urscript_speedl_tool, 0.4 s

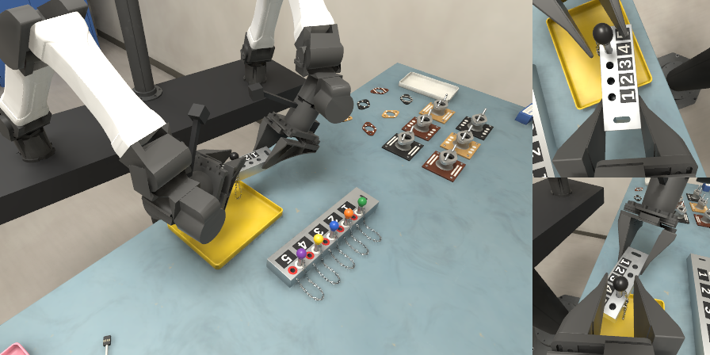R -41 429 522, 49 43 76, 84 1 -55, 33. L 9 466 564, -43 87 -26, -53 -1 85, 40. Camera 565, 3 68 74, 100 -4 0

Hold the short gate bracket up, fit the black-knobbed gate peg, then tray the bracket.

speedl(in_tool([0.003, 0.000, -0.001, 0.00, 0.00, 0.00]), a=5) # right
rq_move(234) # right
speedl(in_tool([0.000, 0.000, 0.000, 0.00, 0.00, 0.00]), a=5) # left
rq_move(153) # left
